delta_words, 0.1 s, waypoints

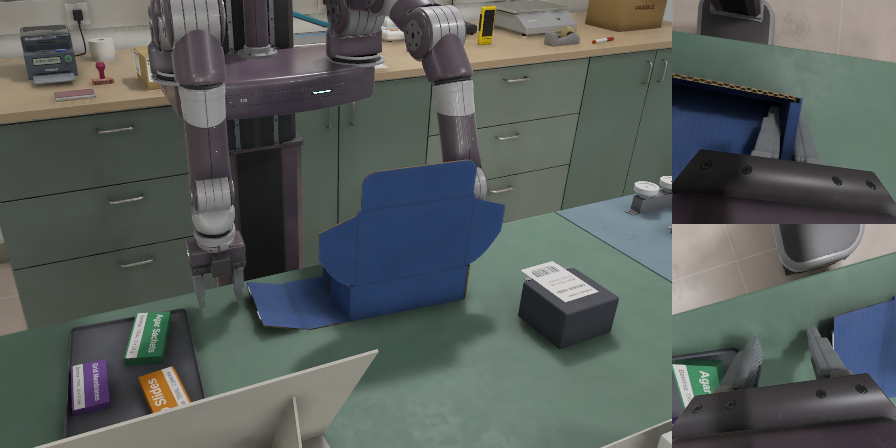R -210 663 981, -4 99 13, 94 -1 34, 57. L 207 661 1130, -11 89 44, 94 -5 32, 15. Base. Camera 689, 0 46 89, 100 -1 0

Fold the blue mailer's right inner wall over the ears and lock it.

R right 1 near 1 tipaway 0 L down 5 away 4 tipaway 3 ccw 1 tipleft 1 close 3 B500499500
